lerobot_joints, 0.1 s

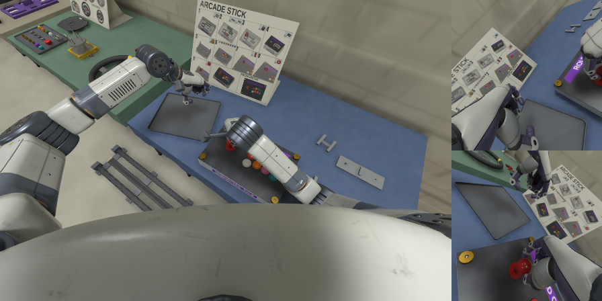R joints 18 13 -45 123 -2 -99 43, 443 -38 112, -1 1 -100, 100 7 -1, 12, tips 3 28 124, 25 67 126, 6 45 69, -10 41 62, -21 41 56. L joints 63 34 -67 88 73 -60 -10, 608 83 163, 0 1 -100, -56 83 1, 28, tips 16 -17 107, 16 -77 108, 7 -43 74, -10 -40 66, -21 -39 59. Torso joints 695. Base. Head -3 62. Camera 114 -3 647, 47 -2 -88, -5 -100 0
{"right_j1.pos": 18.4, "right_j2.pos": 13.5, "right_j3.pos": -45.1, "right_j4.pos": 123.2, "right_j5.pos": -1.9, "right_j6.pos": -99.2, "right_j7.pos": 43.3, "right_grip.pos": 13, "right_thumb_x.pos": 3.5, "right_thumb_y.pos": 28.4, "right_thumb_z.pos": 124.4, "right_index_x.pos": 25.3, "right_index_y.pos": 66.6, "right_index_z.pos": 125.8, "right_middle_x.pos": 6.4, "right_middle_y.pos": 44.6, "right_middle_z.pos": 69.3, "right_ring_x.pos": -10.1, "right_ring_y.pos": 40.6, "right_ring_z.pos": 62.5, "right_little_x.pos": -21.3, "right_little_y.pos": 40.8, "right_little_z.pos": 56.3, "left_j1.pos": 63.2, "left_j2.pos": 34.2, "left_j3.pos": -66.5, "left_j4.pos": 87.7, "left_j5.pos": 73.4, "left_j6.pos": -60.0, "left_j7.pos": -9.7, "left_grip.pos": 29, "left_thumb_x.pos": 16.3, "left_thumb_y.pos": -17.1, "left_thumb_z.pos": 106.5, "left_index_x.pos": 16.0, "left_index_y.pos": -76.6, "left_index_z.pos": 107.7, "left_middle_x.pos": 6.6, "left_middle_y.pos": -43.4, "left_middle_z.pos": 73.7, "left_ring_x.pos": -9.9, "left_ring_y.pos": -39.9, "left_ring_z.pos": 65.9, "left_little_x.pos": -21.1, "left_little_y.pos": -39.3, "left_little_z.pos": 59.3, "t1.pos": 695.1, "forward.pos": 0.0, "left.pos": 0.0, "turn_left.pos": 0.0, "pan.pos": -2.9, "tilt.pos": 61.9}

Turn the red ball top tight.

{"right_j1.pos": 18.4, "right_j2.pos": 13.5, "right_j3.pos": -45.2, "right_j4.pos": 123.2, "right_j5.pos": -2.0, "right_j6.pos": -99.2, "right_j7.pos": 43.4, "right_grip.pos": 0, "right_thumb_x.pos": 16.5, "right_thumb_y.pos": 36.4, "right_thumb_z.pos": 122.4, "right_index_x.pos": 17.3, "right_index_y.pos": 59.6, "right_index_z.pos": 123.8, "right_middle_x.pos": 6.4, "right_middle_y.pos": 44.6, "right_middle_z.pos": 68.5, "right_ring_x.pos": -10.2, "right_ring_y.pos": 40.6, "right_ring_z.pos": 62.6, "right_little_x.pos": -21.0, "right_little_y.pos": 40.8, "right_little_z.pos": 56.3, "left_j1.pos": 63.2, "left_j2.pos": 34.2, "left_j3.pos": -66.5, "left_j4.pos": 87.8, "left_j5.pos": 73.4, "left_j6.pos": -60.0, "left_j7.pos": -9.7, "left_grip.pos": 29, "left_thumb_x.pos": 16.0, "left_thumb_y.pos": -16.8, "left_thumb_z.pos": 106.3, "left_index_x.pos": 16.0, "left_index_y.pos": -77.0, "left_index_z.pos": 108.0, "left_middle_x.pos": 6.7, "left_middle_y.pos": -43.2, "left_middle_z.pos": 72.9, "left_ring_x.pos": -10.0, "left_ring_y.pos": -39.8, "left_ring_z.pos": 65.9, "left_little_x.pos": -21.6, "left_little_y.pos": -39.4, "left_little_z.pos": 59.4, "t1.pos": 695.1, "forward.pos": -0.1, "left.pos": 0.0, "turn_left.pos": 0.0, "pan.pos": -2.9, "tilt.pos": 61.9}
